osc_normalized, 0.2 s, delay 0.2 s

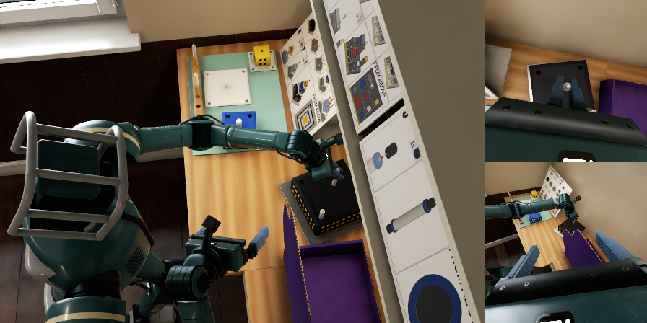R 364 -61 516, 46 69 -56, 89 -32 33, 110. L 662 239 182, 58 -1 -81, -1 -100 0, 12. Base. Camera 357 -547 1623, 2 51 -86, 100 -7 -1

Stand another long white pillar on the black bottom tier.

[0.000, 0.000, 0.000, 0.000, 0.000, 0.000, -1.00, 0.032, -0.034, 0.003, 0.002, 0.012, -0.028, 0.86, 0.000, 0.000, 0.000]
